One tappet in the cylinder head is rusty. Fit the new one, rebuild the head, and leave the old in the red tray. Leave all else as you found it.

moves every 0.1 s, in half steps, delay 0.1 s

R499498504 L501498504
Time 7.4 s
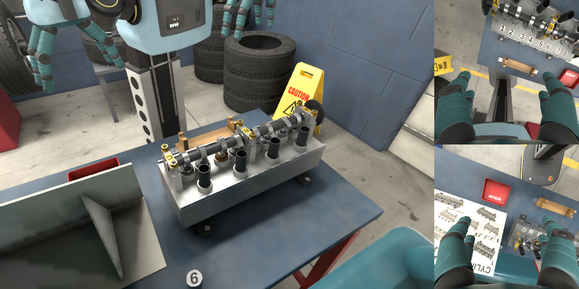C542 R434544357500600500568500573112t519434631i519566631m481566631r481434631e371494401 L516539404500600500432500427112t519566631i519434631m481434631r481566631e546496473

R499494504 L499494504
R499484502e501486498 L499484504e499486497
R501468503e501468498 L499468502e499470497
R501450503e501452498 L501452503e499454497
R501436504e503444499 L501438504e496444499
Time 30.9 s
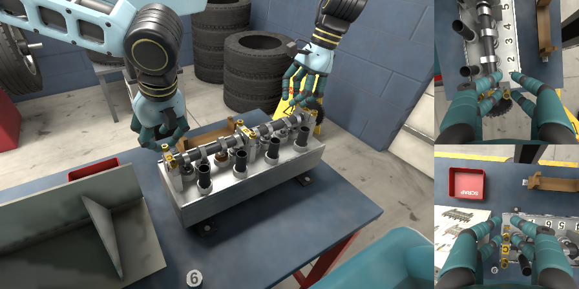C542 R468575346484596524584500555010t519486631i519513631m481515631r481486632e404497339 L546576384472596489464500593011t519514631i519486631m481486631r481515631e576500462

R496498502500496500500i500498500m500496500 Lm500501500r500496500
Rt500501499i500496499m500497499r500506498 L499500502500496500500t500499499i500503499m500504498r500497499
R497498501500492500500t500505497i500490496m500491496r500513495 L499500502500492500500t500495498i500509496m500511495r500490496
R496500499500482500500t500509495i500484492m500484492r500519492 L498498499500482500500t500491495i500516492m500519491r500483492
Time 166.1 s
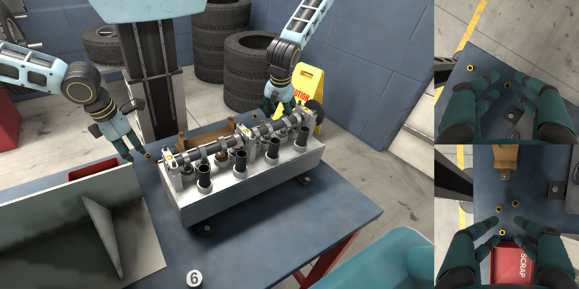C542 R440605371522597512547500412023t519480631i519519631m481521631r481480631e363514353 L546605415513597522581502442022t519520631i519481631m481479632r481520631e575510456

R570380429498612518500e558472459 L509380465502622518500m500501500
R574380427500616519500e580466452 L510384456505624518500
R575382425502618518500 L511388447508626517500
R582394420505620518500 L511400436511626517500
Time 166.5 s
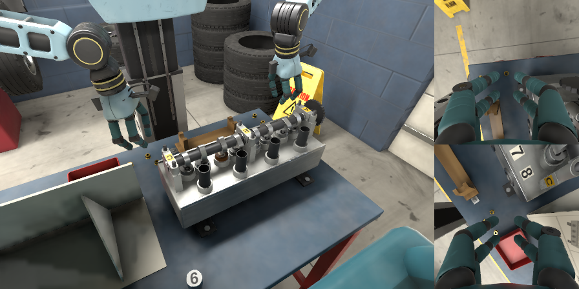C542 R451586359515599499490501401023t519480631i519519631m481520631r481480631e370510348 L547586410515598512528508404022t519520631i519481631m481481631r481519631e576502463

R589418412508620517500 L514418421515626514500
R590456411510612514500 L516440406517624511500e495466427
R581502420510592511500 L519464391518622509500e489472404
R558534440506566506500 L518494392516612505500e484482404
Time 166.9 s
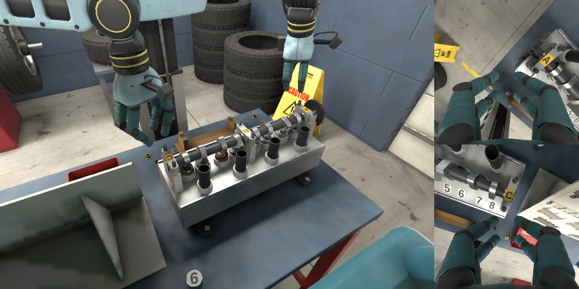C542 R465572345503600498430500429023t519480631i519520631m481520631r481480631e387506341 L549572398513599509458514410022t519520631i519481631m481481631r481519631e575497458

R532548466503538502500 L513530411512594503500
R512544486 L507554438509566501500
R501532498498506499500 L504558469503538499500t500499500
R499520502 L502548487
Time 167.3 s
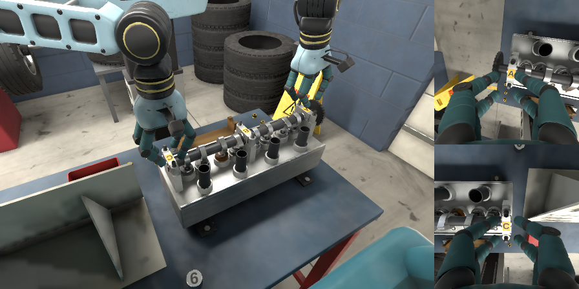C542 R472578337500600501412500452023t519480631i519520631m481520631r481480631e397509340 L552574382516598510417519447023t519520631i519481631m481481631r481519631e573496443

L501534498498506499500
L499520502
L499510502
hold
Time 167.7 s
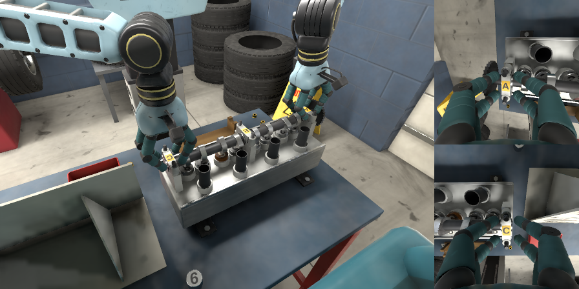C542 R473580337500600500412500453023t519480631i519520631m481520631r481480631e397510340 L553581380517598509413519454021t519519631i519481631m481481631r481519631e572498440

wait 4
Li500499501m500499500
Lr500500501
hold
hold
Rt500505500i500495500m500494500r500504500 Lt500495500i500505500m500504500r500495500
R500500500 L502502501r500494500
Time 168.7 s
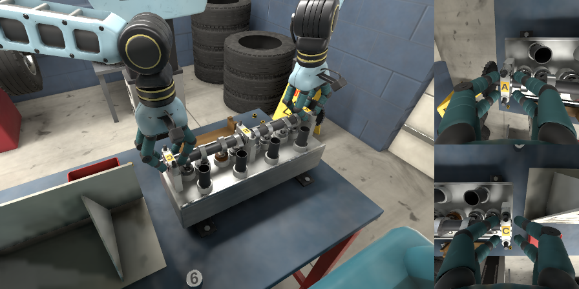C542 R472580337500600500412500453023t519480631i519519631m481520631r481481631e397510340 L553581380517598509413519454021t519518631i519481631m481481631r481519631e572499440

Rr500504500 Lt500494500i500505500m500505500r500494500
Rt500505500i500495500m500494500r500504500 Lt500496500i500501500m500504500r500495500
Rr500504500 Lt500494498i500509497m500507498r500492497
Rt500501500i500499500m500499500r500501500 Lt500486493i500523489m500521490r500478489
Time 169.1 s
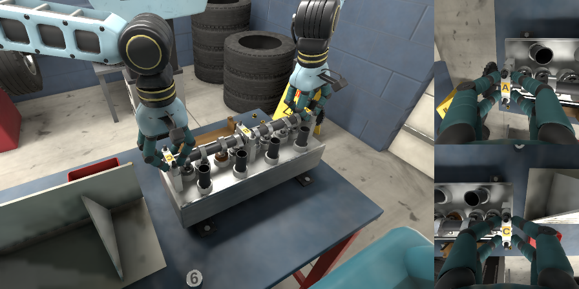C542 R473580337500600500412500453013t519485631i519515631m481514632r481485631e397510340 L553581380517598509413519454013t519514632i519484632m481485631r481514632e572499440

Rt500509496i500486494m500485493r500514494 Lt500480489i500532482m500530483r500470482
Rt500517491i500473486m500473485r500526486 L499498502t500483491i500527485m500526486r500474485
R499498502t500520489i500469482m500469481r500530483 L499496502
R499494502m500470482 L499492502t500483491i500528484m500527485r500473485
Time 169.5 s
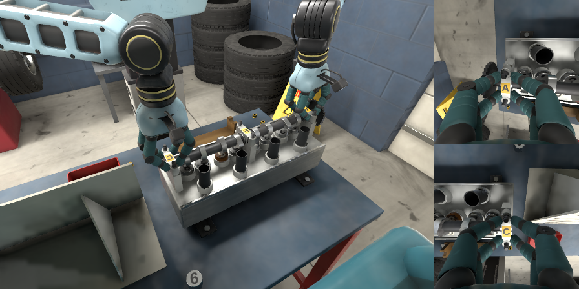C542 R473580337500600500412500453010t519487630i519513631m481512631r481487630e397510340 L553581380517598509413519454009t519512630i519486631m481486631r481512631e572499440

R499490502t500521489i500468480m500468480r500531481 L499490502499500502500t500482491i500530483m500529484r500472483
R499486502t500522488i500466477m500466477r500533479 L499486502498500503500t500481490i500531482m500530483r500471482
R499480502i500465477m500465477r500534478 L501482503497500505500i500531481m500530482r500470482
R499476502 L501476503496500507500
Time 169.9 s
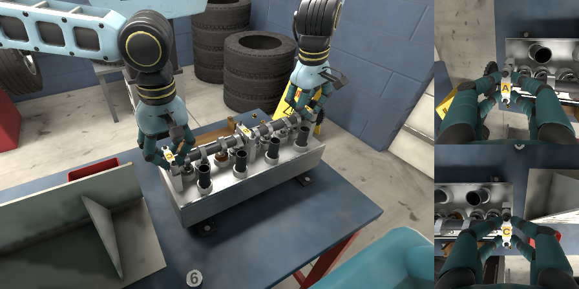C542 R473579337500600500412500453009t519488630i519513631m481512631r481487630e397510340 L553580380516598508413518454009t519512630i519486631m481486630r481512631e572498441

R499474502m500465476 L499472502496500507500
R499472502 L499470502496500507500t500480490r500470481
R499470502 L499470502i500532481m500531482
R499470502 L499470502r500469481
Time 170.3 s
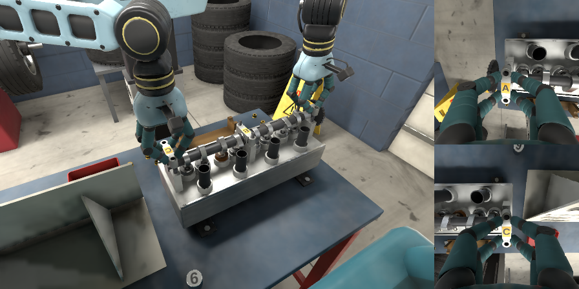C542 R473575337500600500412500453009t519488630i519513631m481512631r481487630e397509340 L553576380512599506413513453009t519512630i519487631m481486630r481512631e573497444

R499472502 L499474502
R499478502 L499478502
R497486501
hold
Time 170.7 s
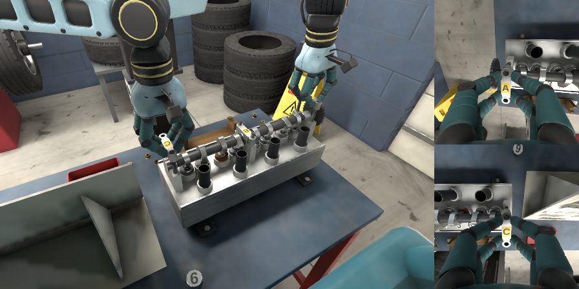C542 R473571337500600500412500453009t519488630i519513631m481512631r481487630e397507340 L553572380511599506413513453009t519512630i519487631m481486630r481512631e573496445

hold
hold
hold
R485490516500516500500 L477488509500484500500
R469484532500536500500 L453480517500464500500
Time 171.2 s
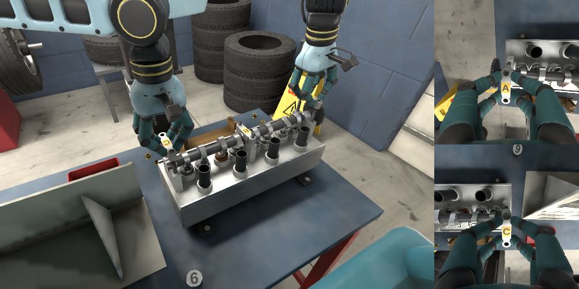C542 R473570337500600500412500453009t519488630i519513631m481512631r481487630e396506339 L553571380511599506413513453009t519512630i519487631m481486630r481512631e573496446

R446488553500562500500e453490505 L419484528500436500500e495490482
R432502568500584500500 L392500537502414501500e493498471
R425528575502602501500 L379530542502396501500e489506459
R425554575502612501500i500465476 L376560543502386501500
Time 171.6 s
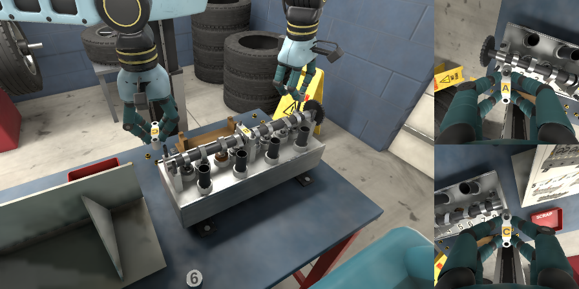C542 R465569345500600500401500486009t519488630i519513631m481512631r481487630e390505340 L540570384508599509435512425009t519512630i519487631m481486630r481512631e573495444

R434584567502616501500 L382586542501380503500
R443602558502618501500 L388602539501378503500
R450614551502618501500 L394610538499378502500
R455620547502614501500 L398614538499380502500
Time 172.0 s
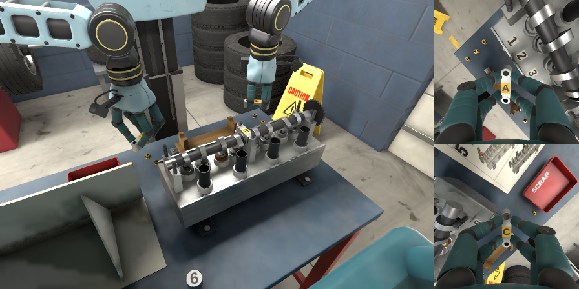C542 R454583355500600500413500549009t519488630i519513631m481512631r481487630e381511343 L521583390501599513495513401009t519512630i519487631m481486630r481512631e570500436

R463626538502592501500 L414622532499388502500
R474630528500566500500 L436628525499404502500e475582479
R486620517500538500500 L463624516499434502500e475572484
R493604510 L483612508499464502500e477560487
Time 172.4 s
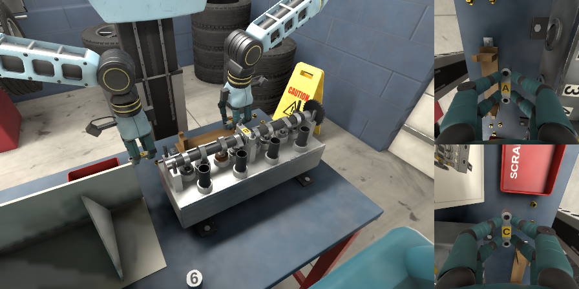C542 R449601360500600501445499584009t519488630i519513631m481512631r481487630e378521347 L509601395494599512548513413009t519512630i519487631m481486630r481512631e566513430

R498578503 L495588504e481546492
R498556503 L501564503e486534496
R499532502 L501538503497498501500e492518497
hold
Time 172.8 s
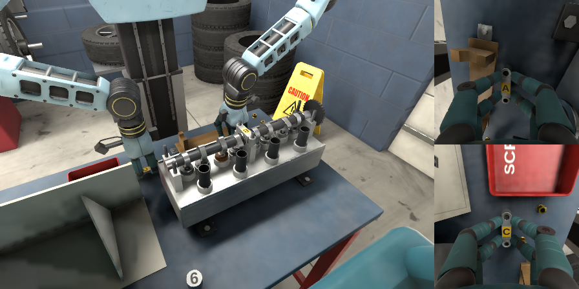C542 R448617361499600501452498588009t519488630i519513631m481512631r481487630e381527348 L506617395492599511561513422009t519512630i519487631m481486630r481512631e563521428

hold
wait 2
R499500502t500517492i500472483m500472484r500527485 Lt500485493i500524487m500524487r500476487
Rt500506498i500490496m500490496r500510496 Lt500495498i500509497m500509497r500491497
Rt500499500i500501500m500501500r500499500 Lt500501500i500499500m500499500r500501500
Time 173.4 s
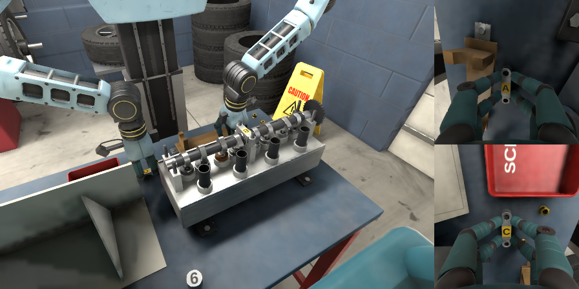C542 R448618361500600501452499588009t519487630i519513631m481512631r481487630e381528348 L506619396492599510561513422009t519512630i519486631m481486630r481512631e562522428

Rt500497500i500503500m500503500r500497500 Lt500503500i500497500m500497500r500503500
Rt500495500i500505500m500505500r500495500 Lt500505500i500495500m500495500r500505500
Rt500490500i500510500m500511500r500490500 Lt500510500i500490500m500490500r500511499
Rt500492501m500509500r500492501 Li500492500m500492500r500509500
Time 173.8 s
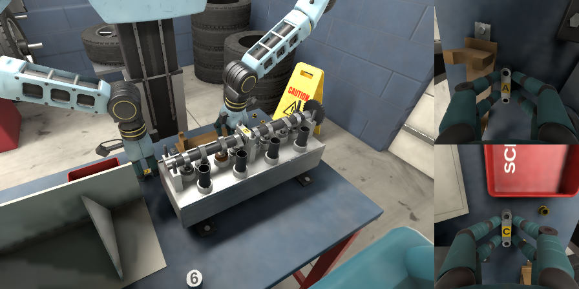C542 R448618361500600501452499588018t519483630i519517631m481517631r481483630e381528348 L506619396492599510561513422018t519517630i519482631m481482631r481516631e562522428

Ri500506500m500506500 Li500495500m500495500
Ri500502500 Li500496500r500502500
Li500495501
hold
